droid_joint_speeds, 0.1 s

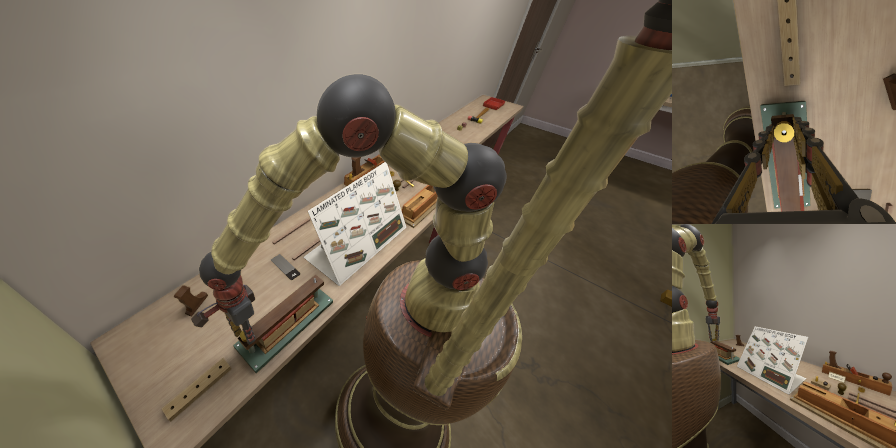R joints -35 11 39 96 0 33 140, 447 291 127, 0 0 -100, 97 -26 0, 30. Torso joints 348. Base. Camera 50 516 914, 36 -63 -69, -86 -51 2

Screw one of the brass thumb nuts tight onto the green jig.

[0.03, -0.01, 0.01, 0.01, 0.10, -0.03, 0.95, 0.70, 0.000, 0.000, 0.000, 0.00]
